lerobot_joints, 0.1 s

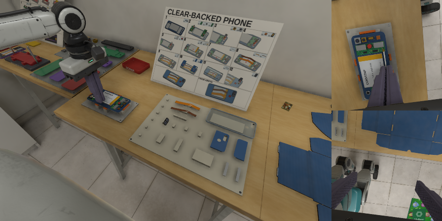R joints 170 58 -122 107 -41 115 -132, 279 -304 1199, 0 0 -100, 0 -100 0, 128. L joints 107 79 -106 101 93 -91 -69, 412 448 905, 0 0 -100, -100 1 0, 1. Torso joints 317. Base. Head 28 46. Camera 141 38 1287, 61 33 -72, 47 -88 0
{"right_j1.pos": 169.5, "right_j2.pos": 57.6, "right_j3.pos": -122.4, "right_j4.pos": 106.7, "right_j5.pos": -41.4, "right_j6.pos": 115.2, "right_j7.pos": -131.6, "right_grip.pos": 100, "left_j1.pos": 107.2, "left_j2.pos": 79.0, "left_j3.pos": -105.6, "left_j4.pos": 101.3, "left_j5.pos": 93.4, "left_j6.pos": -90.7, "left_j7.pos": -68.7, "left_grip.pos": 1, "t1.pos": 316.5, "forward.pos": 0.0, "left.pos": 0.0, "turn_left.pos": 0.0, "pan.pos": 28.0, "tilt.pos": 45.9}

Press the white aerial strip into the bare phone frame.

{"right_j1.pos": 169.5, "right_j2.pos": 57.6, "right_j3.pos": -122.4, "right_j4.pos": 106.7, "right_j5.pos": -41.4, "right_j6.pos": 115.2, "right_j7.pos": -131.6, "right_grip.pos": 100, "left_j1.pos": 106.3, "left_j2.pos": 78.9, "left_j3.pos": -105.9, "left_j4.pos": 101.4, "left_j5.pos": 93.0, "left_j6.pos": -89.6, "left_j7.pos": -69.0, "left_grip.pos": 0, "t1.pos": 316.5, "forward.pos": 0.1, "left.pos": 0.0, "turn_left.pos": 0.0, "pan.pos": 28.0, "tilt.pos": 45.9}
